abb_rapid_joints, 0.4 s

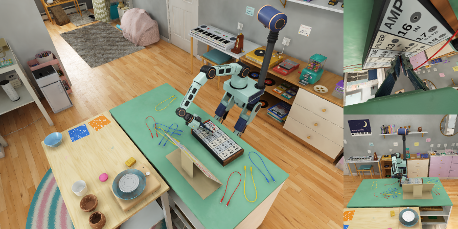R joints 6 67 16 63 25 86 43, 519 187 84, -53 58 -62, -74 -67 0, 8. Torso joints 344. Base. Camera 1349 975 1342, -39 -62 -68, -81 58 -6
MoveAbsJ [5.9,67.5,15.6,62.6,24.6,86.2,42.8], vmax, fine, tool0;
g_MoveTo 7.7;
Set_torso [344.3];
Set_base [0.0,0.0,0.0];

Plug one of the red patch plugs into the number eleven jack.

MoveAbsJ [3.0,59.4,13.3,71.9,21.9,76.0,43.7], vmax, fine, tool0;
g_MoveTo 0.2;
Set_base [0.1,-0.1,0.0];
